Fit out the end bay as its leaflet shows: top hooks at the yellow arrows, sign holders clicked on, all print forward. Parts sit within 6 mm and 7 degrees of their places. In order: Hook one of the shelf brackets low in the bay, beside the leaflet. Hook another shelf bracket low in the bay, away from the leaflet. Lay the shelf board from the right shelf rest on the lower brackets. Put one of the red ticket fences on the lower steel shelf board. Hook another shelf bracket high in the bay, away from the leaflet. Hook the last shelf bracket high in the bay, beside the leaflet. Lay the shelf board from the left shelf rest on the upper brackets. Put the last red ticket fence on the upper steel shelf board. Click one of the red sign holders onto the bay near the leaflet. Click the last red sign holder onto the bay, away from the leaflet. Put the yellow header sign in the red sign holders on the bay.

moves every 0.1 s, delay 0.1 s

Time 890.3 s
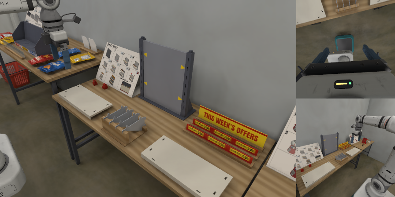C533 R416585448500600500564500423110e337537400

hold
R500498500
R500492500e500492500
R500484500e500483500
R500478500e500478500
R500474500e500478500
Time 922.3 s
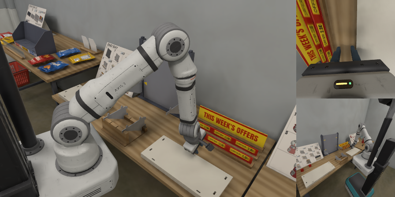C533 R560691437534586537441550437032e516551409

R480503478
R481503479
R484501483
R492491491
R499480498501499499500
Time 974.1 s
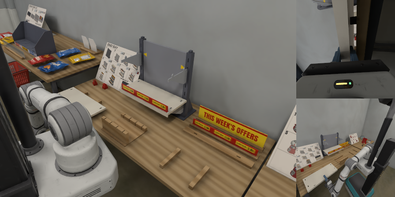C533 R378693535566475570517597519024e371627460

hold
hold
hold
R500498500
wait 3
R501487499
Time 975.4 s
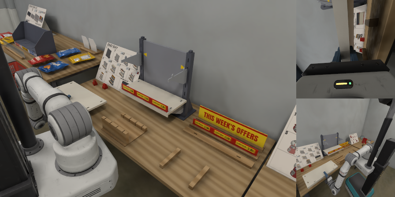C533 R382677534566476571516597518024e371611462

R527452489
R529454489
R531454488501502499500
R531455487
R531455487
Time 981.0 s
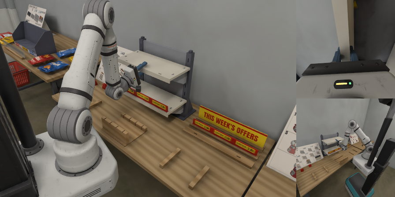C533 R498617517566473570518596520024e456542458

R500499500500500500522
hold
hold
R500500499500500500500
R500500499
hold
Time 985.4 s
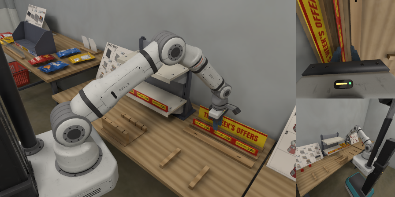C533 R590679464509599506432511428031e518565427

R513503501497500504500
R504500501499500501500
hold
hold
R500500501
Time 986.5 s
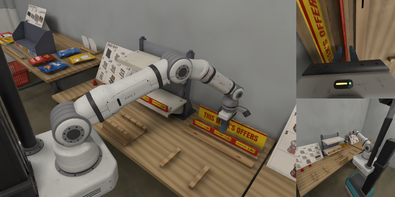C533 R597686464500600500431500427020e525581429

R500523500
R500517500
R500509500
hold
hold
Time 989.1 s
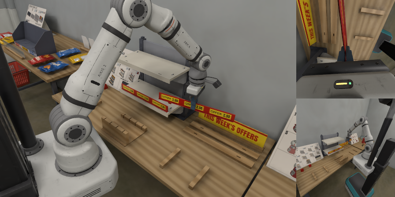C533 R550641455501600501448501414004e486527416

R450466514500502501500
R451467519500503501500
R453468524500504500500
R456469530500505500500
R460470536500505501500
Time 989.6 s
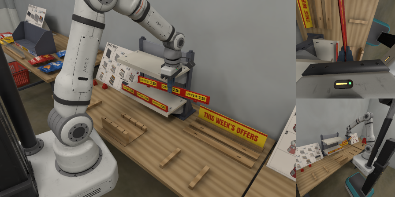C533 R523623464501600501445501417004e464516411

R464472542500505501500
R467475546500505501500
R469478550500505501500
R471482552500505500500
R474489551501505500500
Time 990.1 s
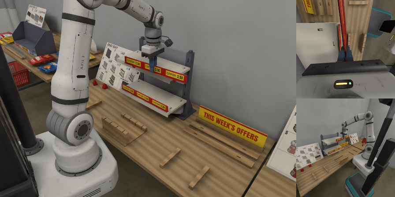C533 R504609487500600500437500422004e456516415

R477495547501505500500
R483503536
R488510525500502501500
R492514516
R494514511
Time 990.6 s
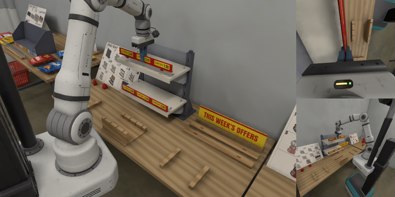C533 R493608509500600500432500427004e457521428

R497508506
hold
hold
hold
hold
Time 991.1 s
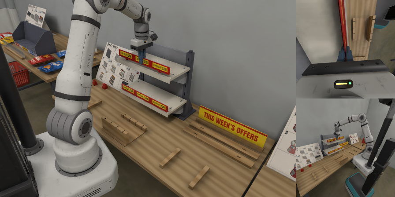C533 R492612512500600500432500427004e457522431

R500501500
R500502500501500500500
R499503500
R500504499
R500505500
R500505500
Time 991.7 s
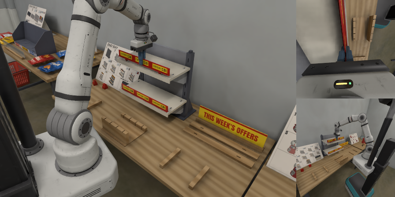C533 R492613512500600501432501427004e457522431

R500505500
R500505499
R500504500
hold
R499500500
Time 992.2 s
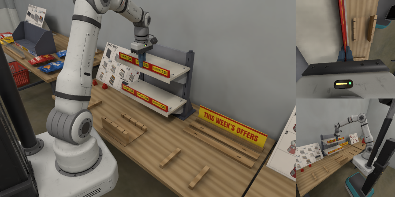C533 R492616512500600501432501427004e458523432

hold
hold
R500500500500500500515
hold
hold
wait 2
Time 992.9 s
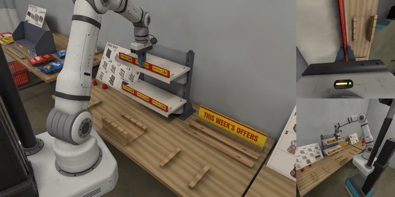C533 R492616512500600501432501427017e458523432

hold
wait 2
R499487500500500500512
R499474501500501500532
R497465505502502500500
R495464514503504501500
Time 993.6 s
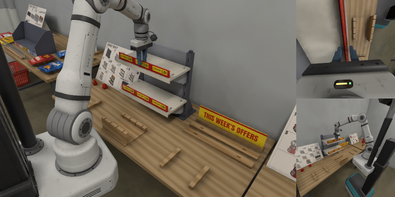C533 R492611512500600501431501427030e457522431

R489474532506508502500
R483487548508511502500
R477499556508511502500
R474506556508510502500
R472512554508510502500
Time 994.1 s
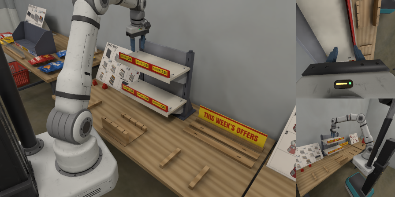C533 R485600531498599512421506439051e456525437

R469517551508510502500
R466522547507509502500
R463525543506509502500
R463530539506509503500
R463535535506509504500
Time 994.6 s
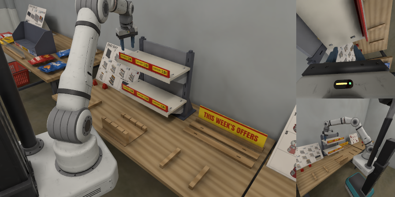C533 R468609557498597524411510455051e451536453

R465541530506509504500
R467545525507510504500
R470550519507510505500
R473552515506510506500
R479551511506509506500
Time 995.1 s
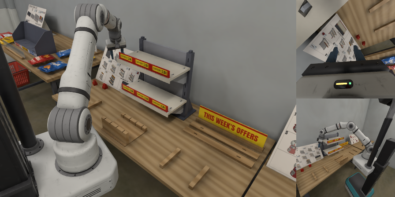C533 R450631573496594535404506472051e445547465

R483547508506508505500
R489536504505507504500
R493524502503505502500
R496512501
hold
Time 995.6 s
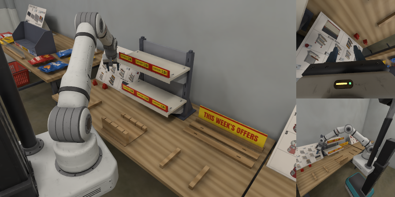C533 R442653577494590544401500487051e442555471

hold
R501500500500500501500
hold
hold
B501500501
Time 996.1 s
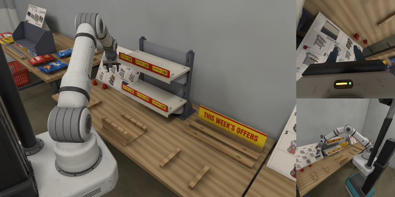C533 R442654578494590544401499487051e442555471

B505500509
B513500523
R499500500 B522501543
B531502563
R498500500 B538503578
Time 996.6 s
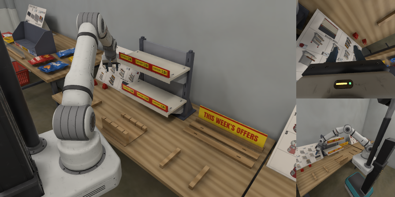C533 R438654581492590544401499483051e443555474

B542505588
R499500501 B545506595
B544508594
B539509586
B532511567
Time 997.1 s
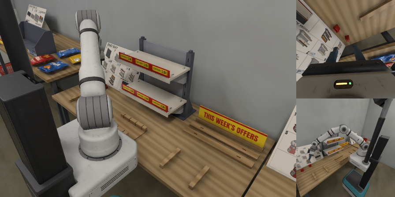C533 R406654590482590540408499460051e436555487

B522514540
R502501501 B511516516
R502499499
hold
R501500500
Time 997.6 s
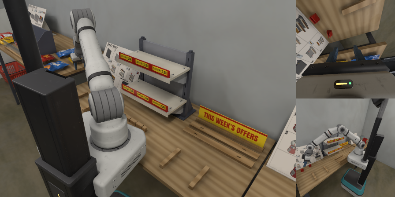C533 R386654589476590537415500447051e431555493

hold
hold
hold
hold
hold
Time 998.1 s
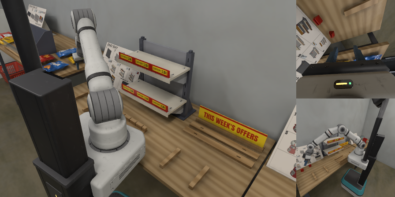C533 R388654589477590538414500448051e431555492

hold
R505509506502500502500 B500500500
R511520513503499503500
R517532519505499504500
R523539525506500505500
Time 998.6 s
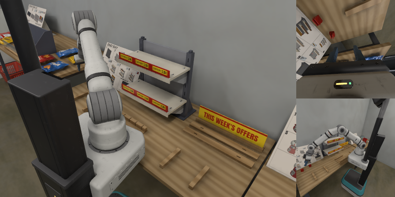C533 R390658591474588540415499447051e432558493

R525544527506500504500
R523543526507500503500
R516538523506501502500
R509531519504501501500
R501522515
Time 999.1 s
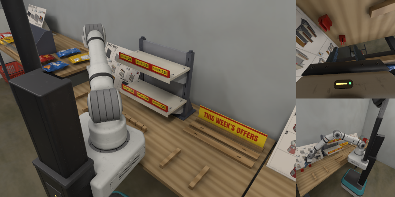C533 R402680605469582549415499448051e438575505

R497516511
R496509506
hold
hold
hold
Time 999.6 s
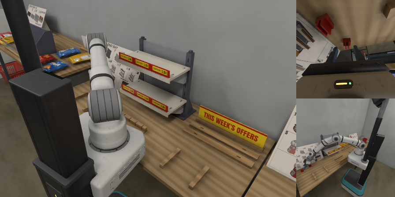C533 R401688610469581550415500448051e438585508

hold
hold
R489496496495500499500
R480494494490500496500
R482499494490502494500
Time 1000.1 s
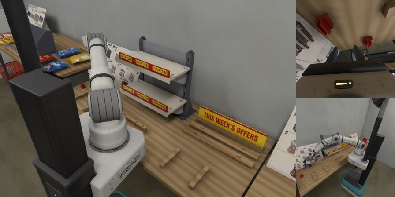C533 R400687609469582548415499448051e437585508

R489506497492503494500
R495506499496502496500
hold
hold
hold
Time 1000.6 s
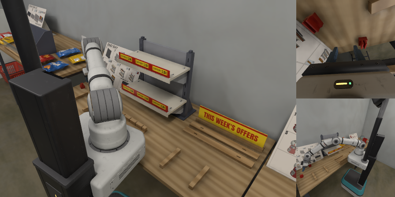C533 R394688608477589539413500450051e432591507

hold
R491496494500499500500
R482493488
R474494483500498500500
R471497482
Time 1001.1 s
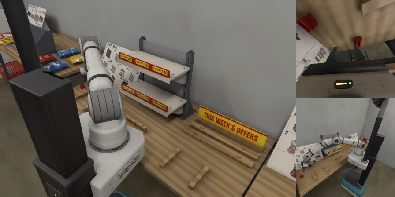C533 R389686604477589539414500449051e430588506

R476503485499499500500
R484507490500499499500
R493506496
hold
hold
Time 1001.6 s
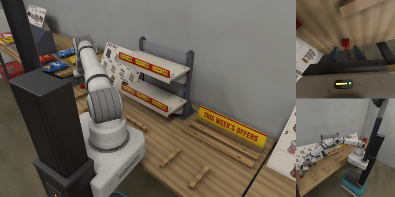C533 R379688599477590538415500448051e424587504

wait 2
R500501500
R499503501
R499504502
R499504502
R499504502
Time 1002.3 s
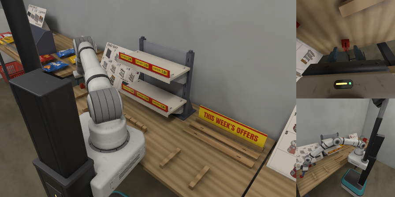C533 R379689600477590538415500448051e424589504

R498504502
R498505502
R499504502
R499504502500499501500
R499504502
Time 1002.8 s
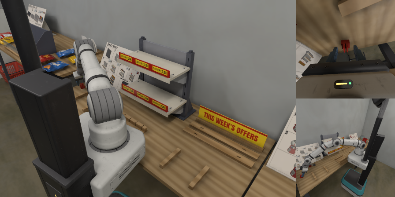C533 R378692601477590538415500447051e423592505

R499505502
R498505502
R498505501
R499504501
R499504502500500500494
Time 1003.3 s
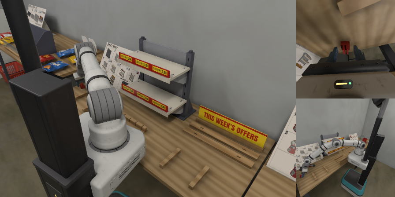C533 R378695602476589538415499447051e423596505

R499504502
R499505502
R498504502
R498505502
R498505502
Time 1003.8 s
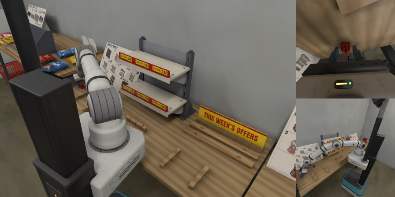C533 R377697603476589538415499447045e423600506

R499503501
R500501500
R500500500500500500473
hold
hold
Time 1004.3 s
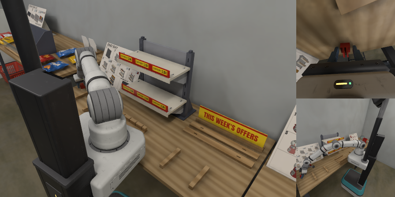C533 R377698603476589538415499447041e423602506

hold
hold
hold
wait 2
R504487495
R510473490
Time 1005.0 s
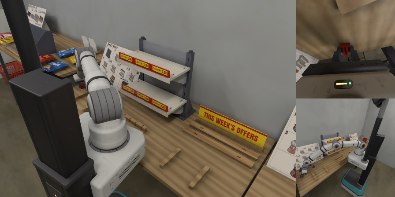C533 R377698603476590537415499447029e423602506

R519459488500499500500
R528454487499498499500
R534451488499497499500
R538450488500497500500
R541451490500497500500
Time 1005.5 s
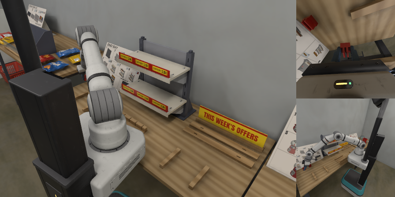C533 R390675597475589537417500444029e430575502

R543453491
R544454492499498500500
R544454492499497500500
R545454492499497499500
R545455492499497499500
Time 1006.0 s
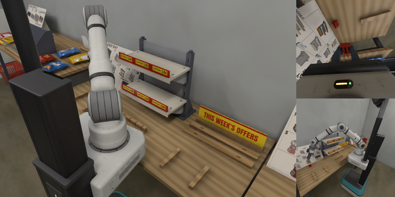C533 R413650591473589536420500440029e444552493

R545456491500497500500
R545456491500497500500
R545456491500497500500
R545456491499497500500
R545456491499497500500
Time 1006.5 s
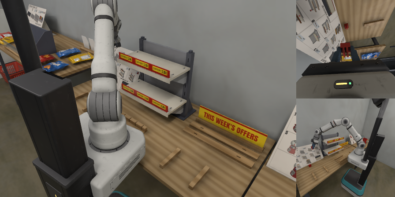C533 R437626586471589535423500436029e457537482

R545456492500497500500
R546457491500497500500
R546457491500497500500
R546458491500497499500
R547460490500497499500
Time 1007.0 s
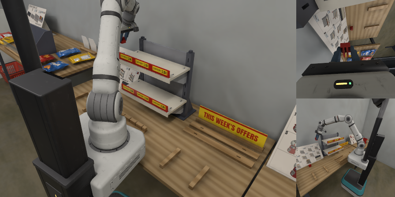C533 R462602581469589533427500432029e468529472

R548463489500497500500
R548469489499496500500
R542482490499497500500
R533496492500498500500
R521507495
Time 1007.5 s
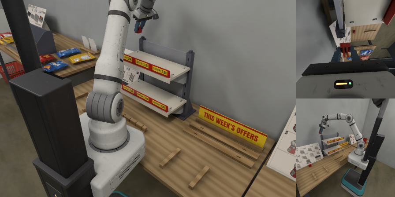C533 R486587574468589531431500428029e477528468

R512513497
R506510499
hold
hold
hold
hold
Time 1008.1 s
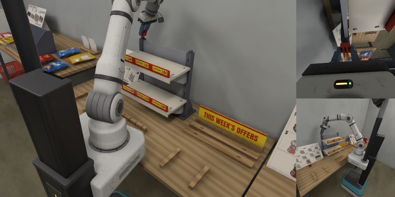C533 R491591573468589531431500427029e480528468

hold
R499501499
R499503499
R499504500
R499504500
R500505500
